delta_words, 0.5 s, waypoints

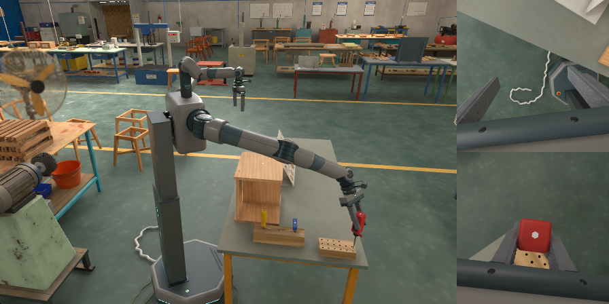R 633 1002 1229, 31 86 -40, -80 0 -60, 42. L 69 732 2272, 0 100 0, 37 0 -93, 128. Base. Camera 1220, -1 44 90, 100 1 0

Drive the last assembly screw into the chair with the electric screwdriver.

R left 1 down 11 close 9 L left 1 away 1 tipaway 0 B500500500
